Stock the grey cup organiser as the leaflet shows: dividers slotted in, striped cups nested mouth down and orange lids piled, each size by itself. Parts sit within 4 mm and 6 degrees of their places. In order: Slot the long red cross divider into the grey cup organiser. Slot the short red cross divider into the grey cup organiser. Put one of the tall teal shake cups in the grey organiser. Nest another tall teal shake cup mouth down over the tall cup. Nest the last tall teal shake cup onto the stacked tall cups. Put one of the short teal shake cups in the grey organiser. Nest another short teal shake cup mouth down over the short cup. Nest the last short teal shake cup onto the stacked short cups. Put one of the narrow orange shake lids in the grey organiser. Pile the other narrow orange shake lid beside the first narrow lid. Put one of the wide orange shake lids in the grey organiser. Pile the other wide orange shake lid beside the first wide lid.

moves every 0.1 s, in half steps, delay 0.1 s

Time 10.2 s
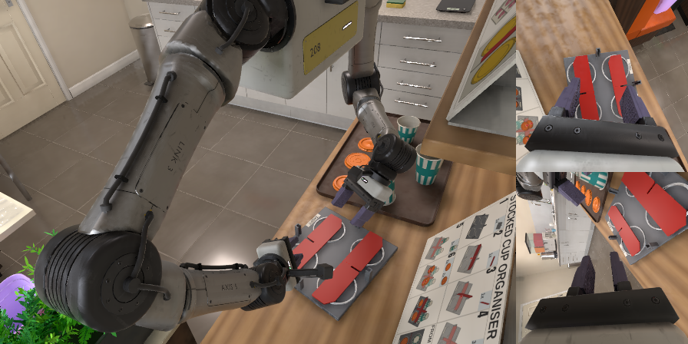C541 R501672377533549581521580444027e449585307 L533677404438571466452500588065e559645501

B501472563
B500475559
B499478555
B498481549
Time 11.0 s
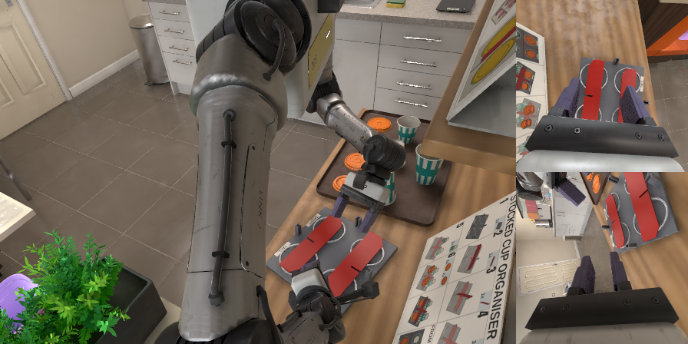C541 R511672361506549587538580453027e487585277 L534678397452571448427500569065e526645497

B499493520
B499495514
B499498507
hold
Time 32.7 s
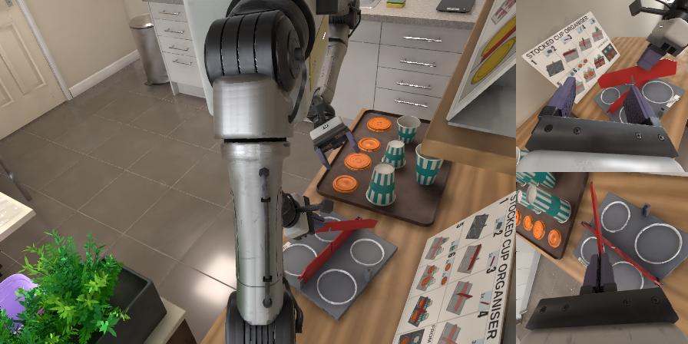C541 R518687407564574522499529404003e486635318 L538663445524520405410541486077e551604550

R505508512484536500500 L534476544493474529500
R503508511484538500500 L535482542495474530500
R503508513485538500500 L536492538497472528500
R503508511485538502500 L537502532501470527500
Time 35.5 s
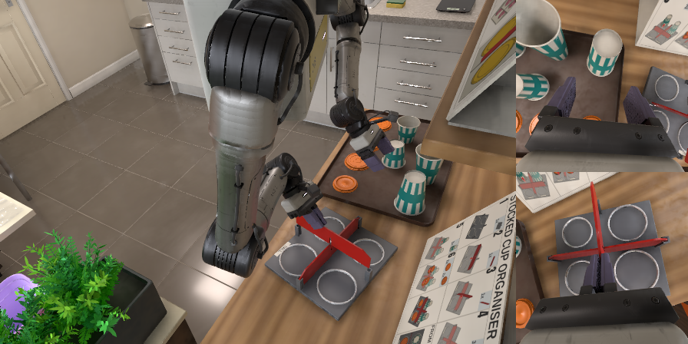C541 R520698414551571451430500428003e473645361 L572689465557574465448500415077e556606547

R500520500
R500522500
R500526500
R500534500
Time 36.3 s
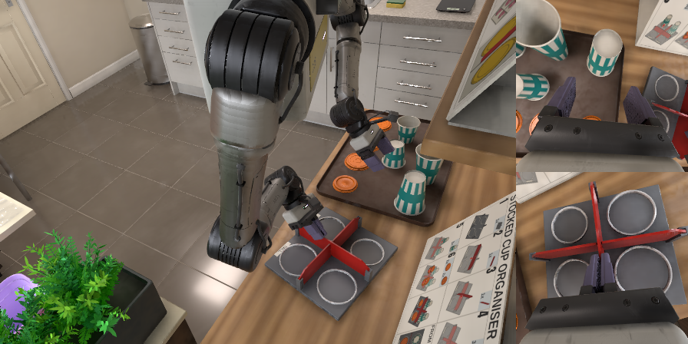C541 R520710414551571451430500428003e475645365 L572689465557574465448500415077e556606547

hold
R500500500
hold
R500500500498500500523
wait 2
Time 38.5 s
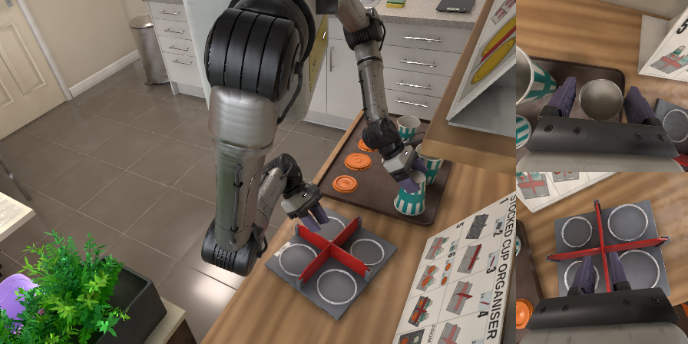C541 R520698414551570450430500428026e473645362 L595700451559572464448500415077e565616532

L502506500
R500500500
L500500500500500500485
hold
hold
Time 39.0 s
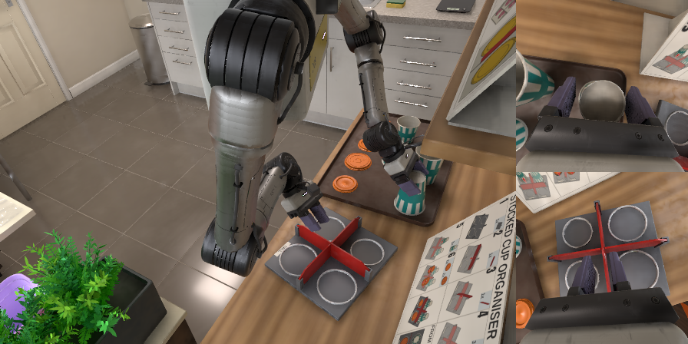C541 R520698414551570450430500428026e472645362 L595702451559572464448500415076e565617531

hold
hold
hold
hold
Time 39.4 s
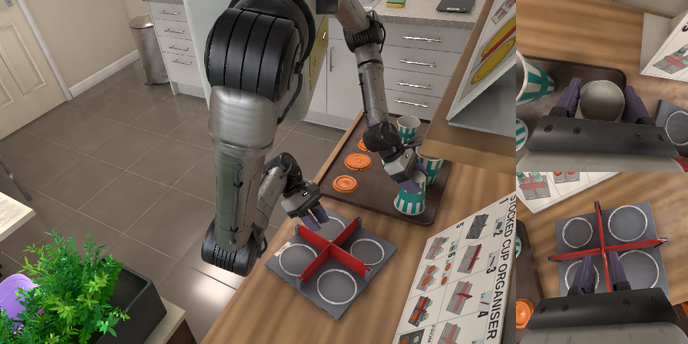C541 R520698414551570450430500428026e472645362 L595702451559572464448500415063e565617531

hold
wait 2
R498494485500492500540 L499476498
R494486467500484500540 L493450494500502498500
R489480446500474500540 L477428476500508500500
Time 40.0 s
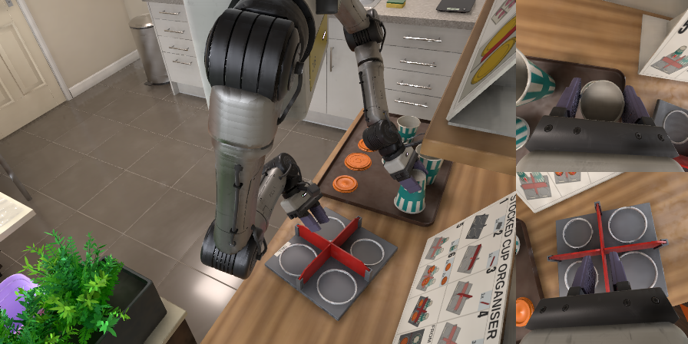C541 R519697413553570452433500426026e472645360 L595698450559572464448500415063e565616531

R484476434500466500540 L456424454500514500500
R483474428500462500540e501476383 L438434435500518500500
R483474428500462500539 L429450422500522500500
R485474430500462500500 L422468416500526500500
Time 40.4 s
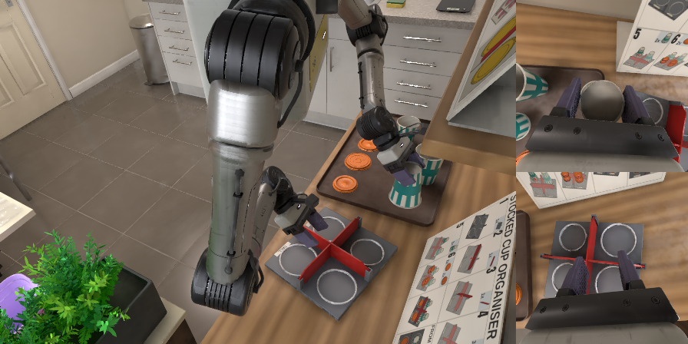C541 R516692399562571466452500412053e471641340 L585684440555572458439500421063e567613533

R483474430500462500500 L418482415498526500500
R483474430500462500500 L414492414498526500500e503544439
R483474430500462500500 L415494412500526500500
R485474430500462500500 L417494413500526500500
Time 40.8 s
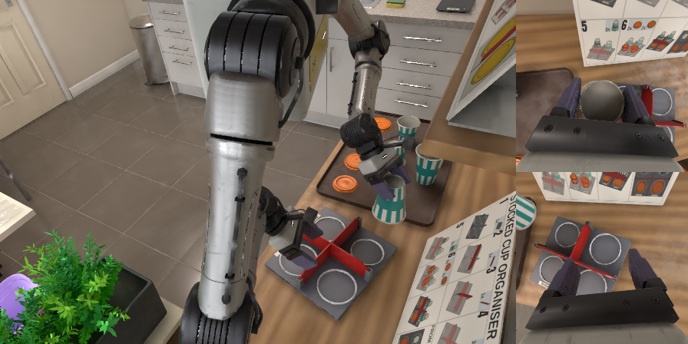C541 R513686385569571485478500402078e472632317 L568681423546572448426500433063e568621523

R482474432500462500500 L416496415500526500500
R480474431500462500500 L414498414500526502500
R481472429500462500500 L414496414500526502500
R481472429500462500500e508404421 L414498414500526500500
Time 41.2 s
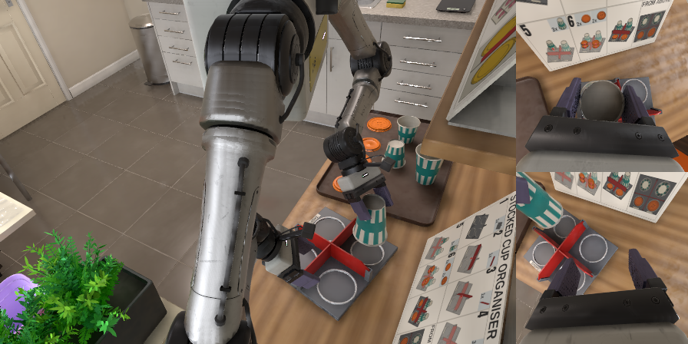C541 R509681371570571504506500400078e473617297 L551680405536572441414500448063e567630507

R482474433500464500500e507404432 L414500414500526500500
R485480447500472500500 L416508417500526500500
R489486462500480500500 L423518423500524500500
R494494482 L444538445500518500500
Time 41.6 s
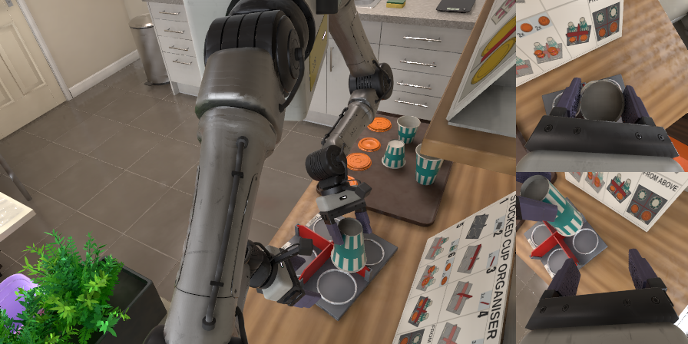C541 R506676358567571520528500404078e474598283 L533681387525572435406500465063e564637489

L467554469500512502500
R501500502500500498500 L488556491
L496548499
L500530500
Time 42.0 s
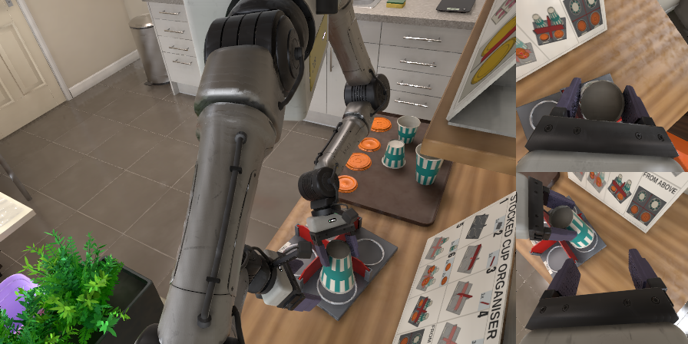C541 R505675357567571522531500405078e473594281 L527691381520572433404500472063e559640480

hold
hold
hold
hold
L500510500502500500500
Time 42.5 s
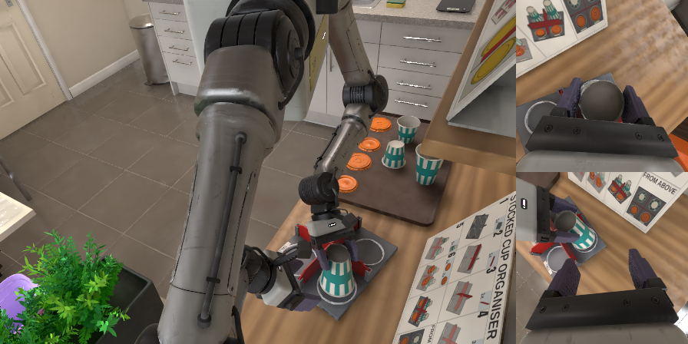C541 R505675357567571522531500405078e473594281 L527694381519572433404500472063e558640480

L500520502
L500522502502500500500
L500518502
L500516500
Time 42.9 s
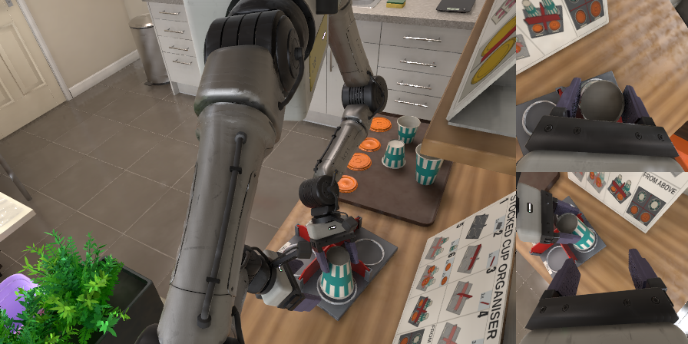C541 R505675357567571522531500405078e473594281 L527697381519573434404500472063e557640479

L500514500500500500516
L500508500
hold
hold
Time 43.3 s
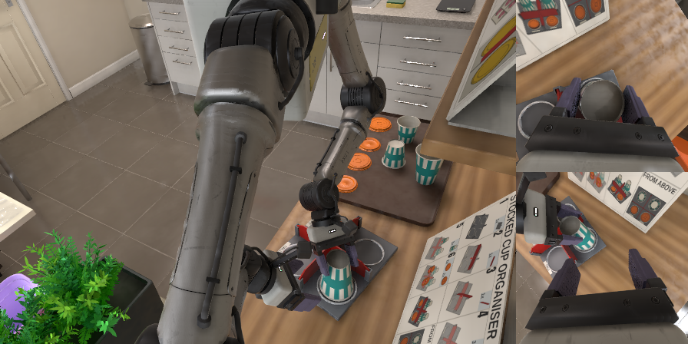C541 R505675356567571522531500405078e473594281 L527699381519573434404500472063e557641479

hold
hold
hold
hold
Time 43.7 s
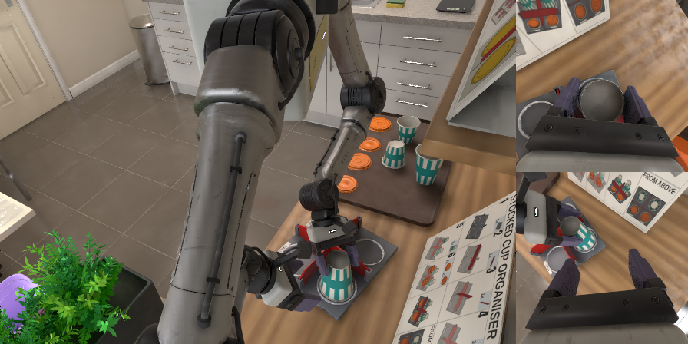C541 R505675357567571522531500405078e473594281 L527699381519573434404500472073e557641479

hold
hold
L498478510
L497454520500500498513
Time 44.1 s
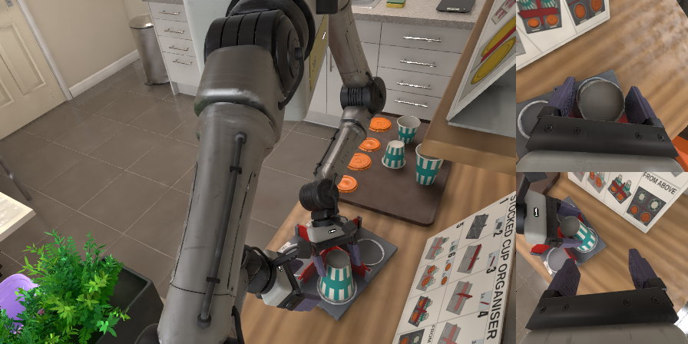C541 R505675357567571522531500405078e473594281 L527699381519573434404500472079e557641479

L503430536500494498500
L516424550500488500500
L541446568500478500500
L565476585500468500500
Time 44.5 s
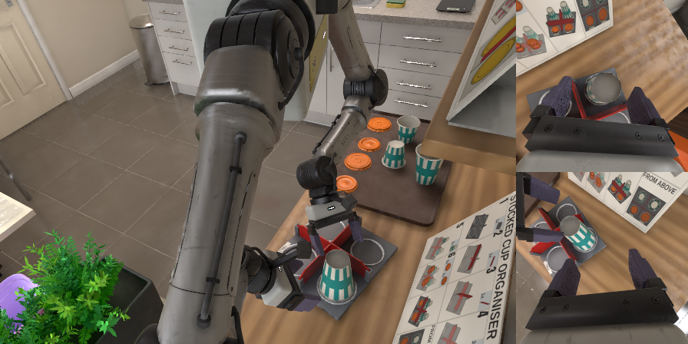C541 R505675356567571522531500405078e473594281 L529685389523573435406500467092e560639486

L575496593498460500500
L577502594499460498500
L575504593500460498500
L576502591500460498500
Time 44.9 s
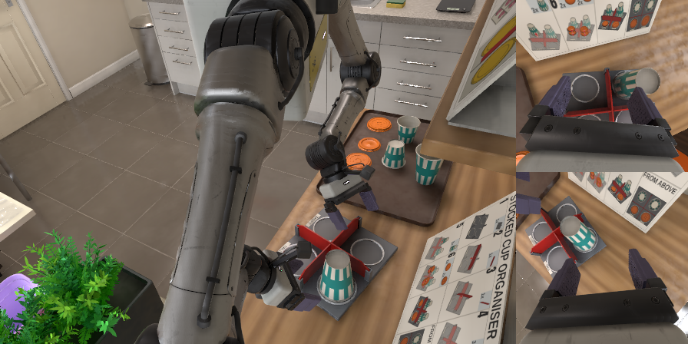C541 R505675357567571522531500405078e473594281 L544684408540572444418500443092e559635505

L573504593499460498500
L573504593498458500500e498466565
L571504592500458500500
L574502591500460498500
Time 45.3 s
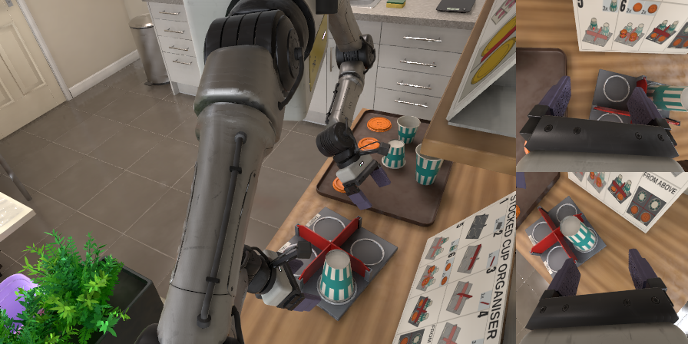C541 R505675357567571522531500405078e473594281 L559685428555572457438500421092e558628520

L571504592500460498500
L571504592500460498500
L570504592500460500500
L571502594500460500500
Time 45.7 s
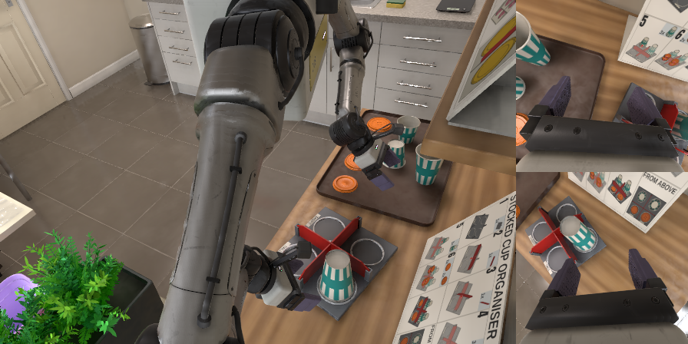C541 R505675357567571522531500405078e473594281 L574685447565572475463501407092e557621531

L570502596500460498500
L571504594500460498500
L570506592500462498500e509464529
L563506584498466500500
